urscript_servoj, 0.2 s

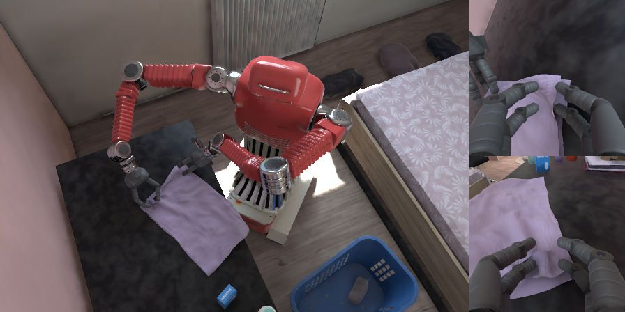R joints 68 76 -70 101 130 -43 24, 561 -305 781, 37 73 -57, 89 -45 0, 29, tips 19 -23 146, 18 22 147, -18 24 146, -18 -24 147. L joints 117 -14 -115 113 -140 52 -45, 367 -258 773, 39 -57 -72, -81 15 -57, 23, tips 18 19 146, 18 -20 147, -18 -20 147, -18 19 147. Torso joints 269. Camera 992 244 2355, -43 -19 -88, -43 90 2
servoj([1.1938, 1.3332, -1.2302, 1.7568, 2.2666, -0.7556, 0.4256]) # right
rq_move(196) # right
set_thumb([0.019, -0.023, 0.146]) # right
set_index([0.018, 0.022, 0.147]) # right
set_middle([-0.018, 0.024, 0.146]) # right
set_ring([-0.018, -0.024, 0.147]) # right
servoj([2.0425, -0.2477, -2.0024, 1.9695, -2.4383, 0.9101, -0.7829]) # left
rq_move(209) # left
set_thumb([0.018, 0.019, 0.146]) # left
set_index([0.018, -0.020, 0.147]) # left
set_middle([-0.018, -0.020, 0.147]) # left
set_ring([-0.018, 0.019, 0.147]) # left
set_torso([0.269])

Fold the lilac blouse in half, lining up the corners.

servoj([1.1933, 1.3344, -1.2285, 1.7541, 2.2696, -0.7591, 0.4222]) # right
rq_move(194) # right
set_index([0.018, 0.023, 0.147]) # right
set_middle([-0.018, 0.023, 0.146]) # right
set_ring([-0.018, -0.023, 0.146]) # right
rq_move(230) # left
set_thumb([0.018, 0.013, 0.144]) # left
set_index([0.018, -0.011, 0.144]) # left
set_middle([-0.018, -0.011, 0.144]) # left
set_ring([-0.018, 0.010, 0.144]) # left
